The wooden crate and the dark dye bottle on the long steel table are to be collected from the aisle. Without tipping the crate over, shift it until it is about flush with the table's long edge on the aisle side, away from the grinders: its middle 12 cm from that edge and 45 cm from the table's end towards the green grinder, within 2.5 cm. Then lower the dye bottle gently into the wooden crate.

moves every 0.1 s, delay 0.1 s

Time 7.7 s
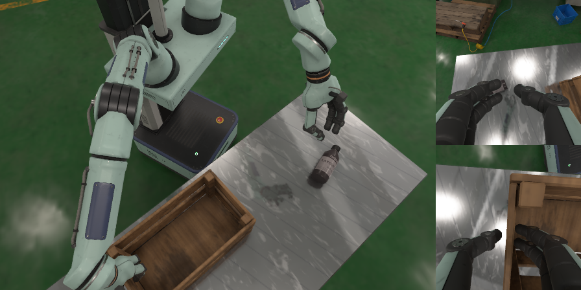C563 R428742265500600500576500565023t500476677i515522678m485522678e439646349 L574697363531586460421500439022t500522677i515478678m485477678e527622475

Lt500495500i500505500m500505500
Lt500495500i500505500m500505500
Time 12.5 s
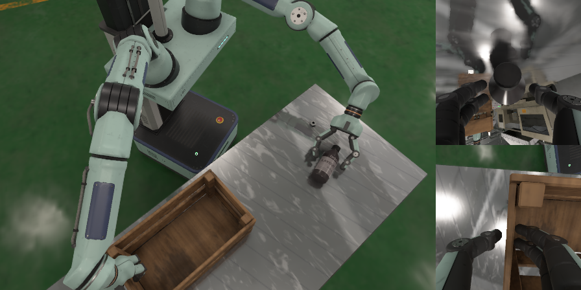C563 R428742265500600500576500565023t500476677i515522678m485522678e439646349 L601767372462557427585490448083t500553677i515447678m485447678e569696482

hold
hold
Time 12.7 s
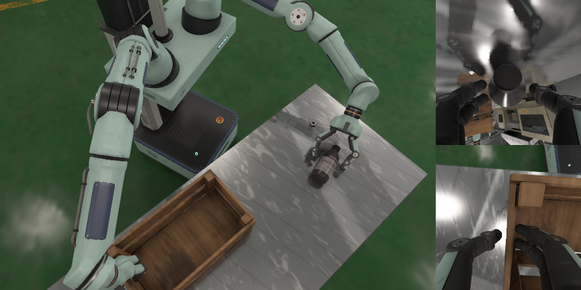C563 R428742265500600500576500565023t500476677i515522678m485522678e439646349 L601768372462557427585490448084t500553677i515447678m485447678e569696482

Lt500498500i500502500m500502500
Lt500495500i500505500m500505500
hold
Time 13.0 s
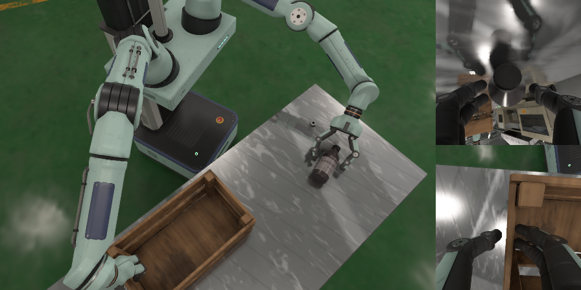C563 R428742265500600500576500565023t500476677i515522678m485522678e439646349 L601768372463557427585490449082t500552677i515448678m485448678e569696482

Lt500495500i500505500m500505500
Lt500495500i500505500m500505500
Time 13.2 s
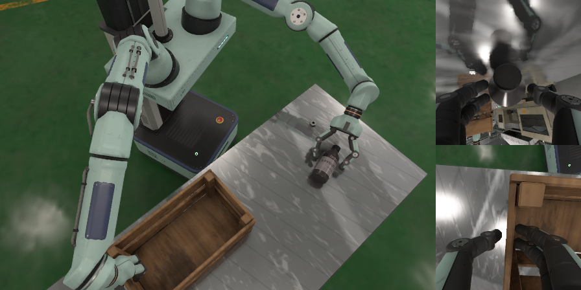C563 R428742265500600500576500565023t500476677i515522678m485522678e439646349 L601768372463557427585490449075t500549677i515451678m485451678e569696482

Lt500495500i500505500m500505500
Lt500495500i500505500m500505500
